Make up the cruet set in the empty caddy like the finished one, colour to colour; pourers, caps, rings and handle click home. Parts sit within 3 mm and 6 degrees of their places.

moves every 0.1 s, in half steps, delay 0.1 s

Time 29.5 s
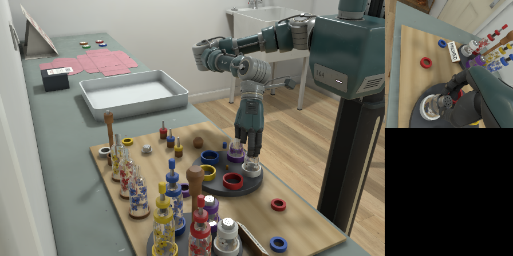C528 R544628461500600500484500401020t514528625i524562626m507564625r490543556l478542551e515590561

Rt500499500i500501500m500501500
Ri500501500m500501500
Rt500499500i500502500m500502500
Rt500498500i500502500m500502500
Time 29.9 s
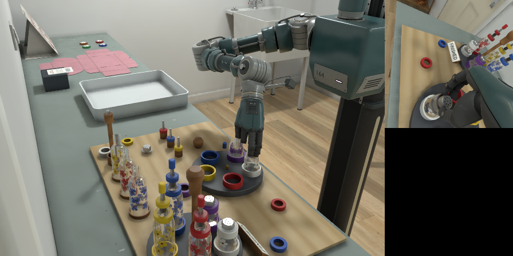C528 R544628461500600500484500401023t515526625i524564626m507565625r490543556l478542551e515590561

Rt500496500i500505500m500505500
Rt500495500i500507500m500506500r500497503l500499501
Rt500497500m500504500r500498506l501498505
Rr500499505l500498504
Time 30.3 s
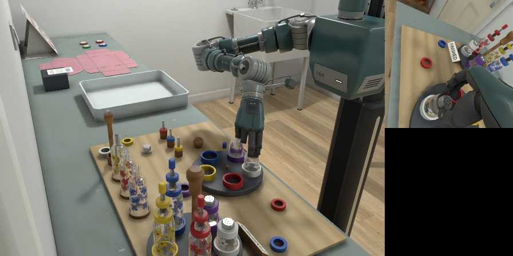C528 R544628461500600500484500401031t514523625i524568626m507569625r490542556l478542551e515590561

R502492500t501498500i500502500m500502500r500500503l501498506
R502472500t501495500i500505500m500506500r500500502
R490458504r500500502l501499504
R466460514r500500502
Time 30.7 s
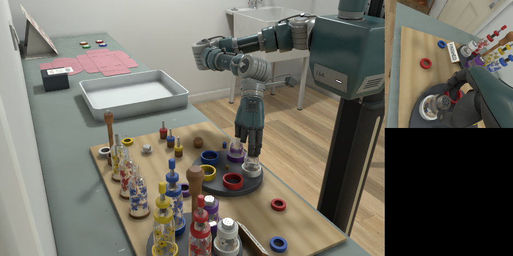C528 R544626461500600500484500401038t515521625i524573626m507573625r490540562l479539557e514589561

R436474527r500500502
R415492537r500500502
R404508543r500500502
R402516544r500500502
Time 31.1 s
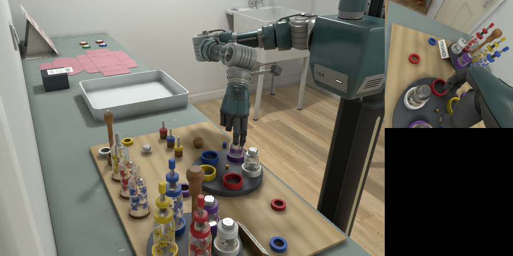C528 R531620466500600500484500401045t515517625i524576626m507577625r490540564l479539559e515584570

R402518542
R402520542
R402522544
R402522544e511498527
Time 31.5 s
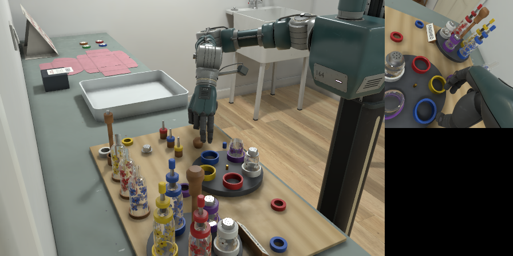C528 R510624475500600500485500401045t515517625i524576626m507577625r490540566l479539559e518584581

R404522543e507496517
R402522544
R404524543
R404526541
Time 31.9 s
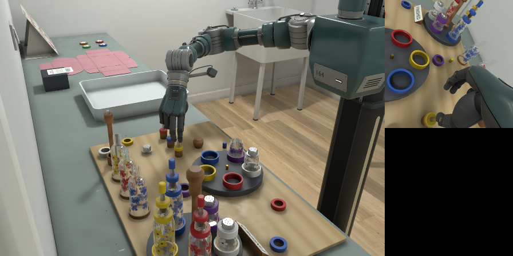C528 R488629485500600500485500401045t515517625i524576626m507577625r490540566l479539559e520584585

R411528538
R425532533
R444532526
R468532514
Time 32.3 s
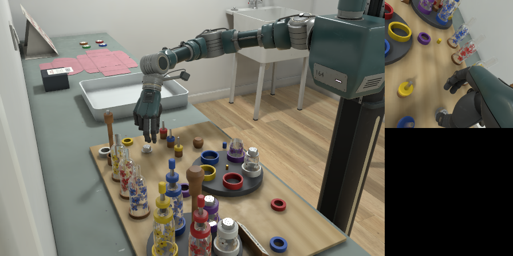C528 R471634492501600500485500401045t515517625i524576626m507577625r490540566l479539559e520586583

R485526507
hold
R502502500
hold
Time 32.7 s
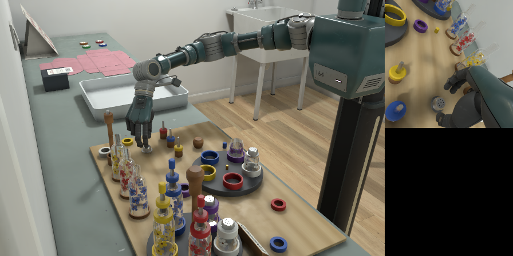C528 R464641495500600500485500401045t515517625i524576626m507577625r490540566l479539559e520589581

hold
R504514499t500505500i500494500m500496500
R504530497t500506500m500495500
R504532497i500494500
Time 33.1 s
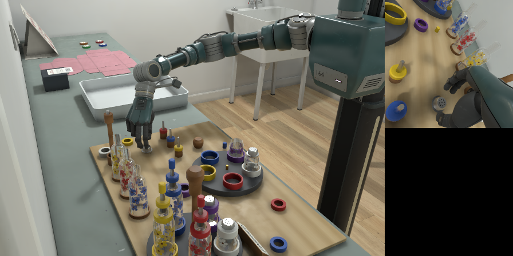C528 R464642495500600500485500401043t515518625i524576626m507576625r490540566l479539559e520589581

R502522498t500505500i500494500m500495500
Rt500505500i500494500m500495500
R504502499t500505500i500494500m500495500
Rt500505500i500493500m500495500
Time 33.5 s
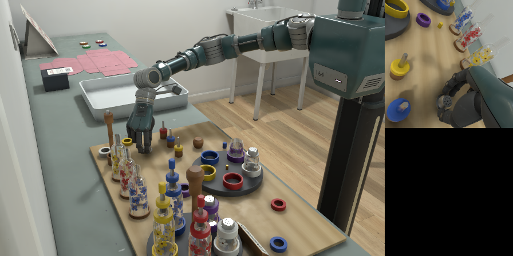C528 R464647495500600500485500401027t515525625i524566626m507569625r490540566l479539559e520592580

Rt500506500i500494500m500495500
Rt500501499i500498499m500495500
Rt500506498i499497499m499498499
Rt501511497i499495498m499496498r500500498l500501498
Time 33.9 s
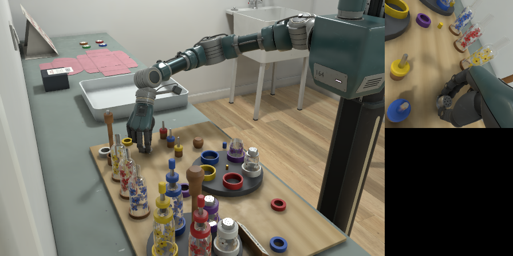C528 R464647495500600500485500401023t515526625i524563626m507565626r490540566l479539559e520592580

Rt501517495i498492498m499495497r500500497l501500497
R502494500m500494497
R504478499m500493497r500500497l501500497e496486503
R510456498t502514496i499491497m500492497r500500497
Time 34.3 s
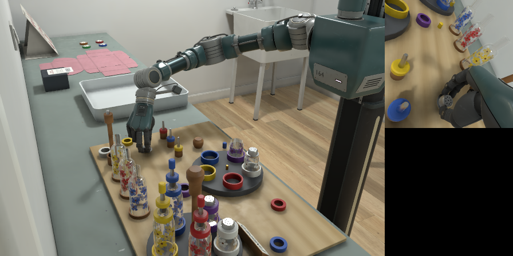C528 R464647495500600500485500401021t514529624i524563626m506567626r490540563l479539556e520591580

R525440494l500500498
R543430488r500500497l500500498
R566432484
R588442481
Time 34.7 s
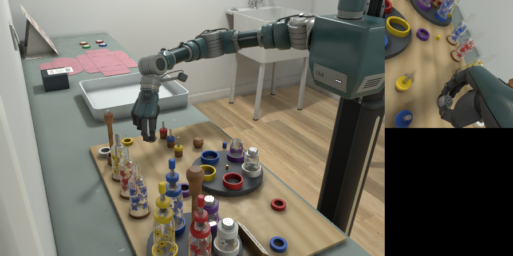C528 R468636494500600500485500401021t514529624i524562626m506567626r490540560l479539554e520586584

R601456476r500501497l500501498
R605466475e508482525
R607476475
R609480475
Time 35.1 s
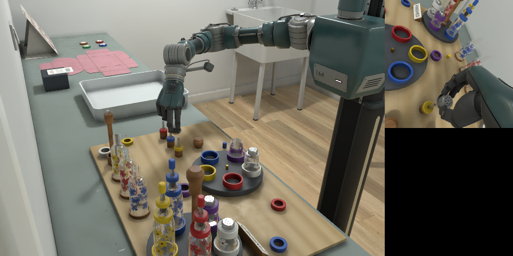C528 R491625489499600500484500401021t514529624i524562626m506567626r491541557l479540552e522582590

R609484475t503514497r499501499l500501499
R609486475
R611488474
R609492475r500502499l500501500
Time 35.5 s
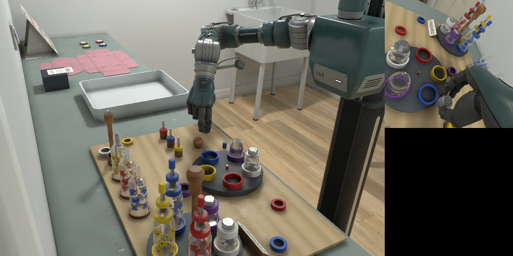C528 R514622484499600500484500401020t515529624i524562626m506564625r490542556l478541551e522581590

R595500477
R576510483e492508475
R553518487e494508487
R531522493500500498500
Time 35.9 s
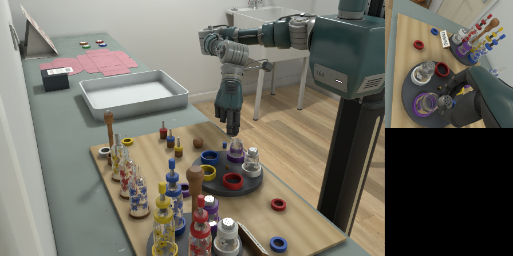C528 R531622480499600500484500401020t515529625i524562626m506564625r490543556l478542551e520583585

R516516497
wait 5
R502500500
hold
hold
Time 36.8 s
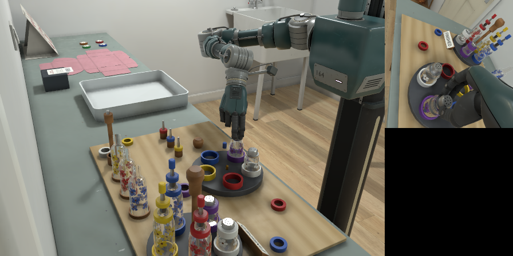C528 R535626480500600500484500401020t515529625i524562626m506564625r490543556l478542551e520585584

R502502500
R500506498
R500508498
R502510500
R504510499
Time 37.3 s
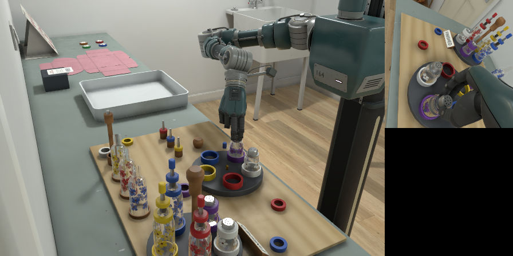C528 R534627479500600500484500401020t515529625i524562626m506564625r490543556l478542551e520585584

R504512499
R504512499
R502510500t502515496i498490497m500496498
R502500500
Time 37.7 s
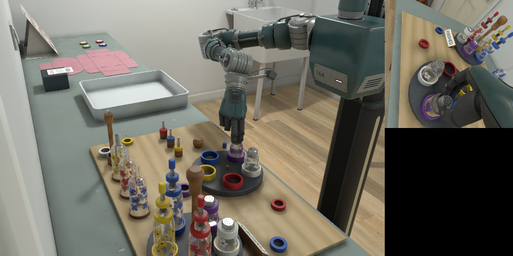C528 R534629479500600500484500401020t515528625i524562625m506564624r490543556l478542551e520587584

hold
hold
hold
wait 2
R502498500t501511497i498493498m500497499
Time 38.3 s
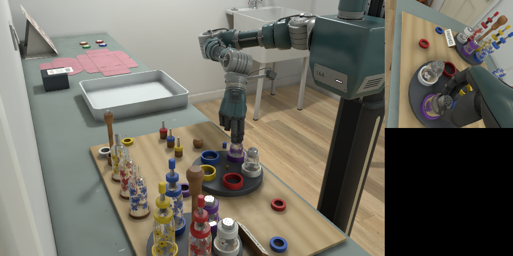C528 R534629479500600500484500401020t515529625i524562626m506564624r490543556l478542551e520586584

R502496500t500504499i499498499m500499500
Rt500499500i500501500m500501500
Rt500499500m500501500
Rt500498500i500502500m500502500
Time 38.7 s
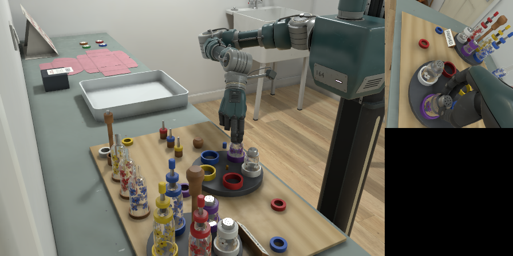C528 R534628480500600500484500401022t515527625i524564626m506565625r490543556l478542551e520586585

Rt500498500i500502500m500503500
Rt500494500i500507500m500506500r500499501l500499501
Rt500496500i500507500r500499502
Rm500503501r500498506l501498505
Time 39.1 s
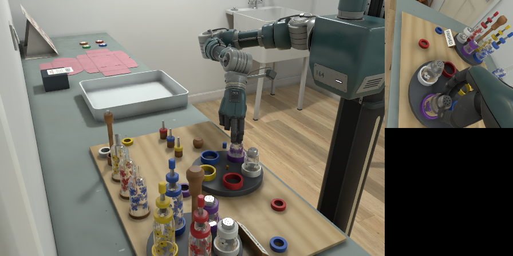C528 R534628480500600500484500401030t515523625i524568626m506569624r490543556l478541551e520586585

Rr500499504l501499504
R504490499t500497500i500503500m500503501r500498507l501499506
R504472499t500491500i500508500m500509500r500499505
R492454499500502502500t500487500i499513500m500513500l500499504
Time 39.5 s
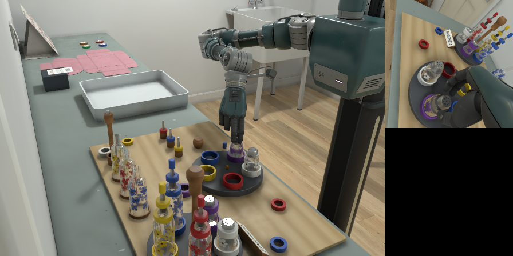C528 R534628480500600500484500401035t515522625i524572626m506571625r490541561l479540556e520586584

R468446502500510502500r500500502l500500502
R440446504500516500500m500506500l500500501
R418454508500518500500
R406460510502518500500
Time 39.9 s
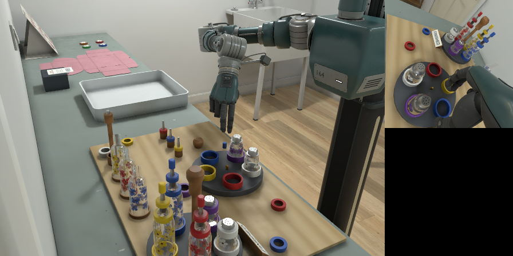C528 R525616480500600500477500403060t515509625i523585626m506584625r490540566l478539559e519581585

R400466511502518500500
R398468510500518500500
R398470510498518502500e498482500
R398472512500520502500
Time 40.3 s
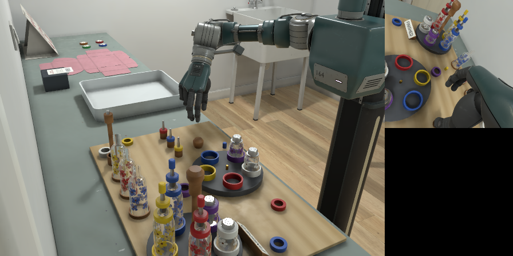C528 R503609483501600500464500407061t515509625i523585626m506585625r490540566l478539559e519577586

R398474512500520502500
R398474510500518502500
R398474510500518502500
R398472510500518502500
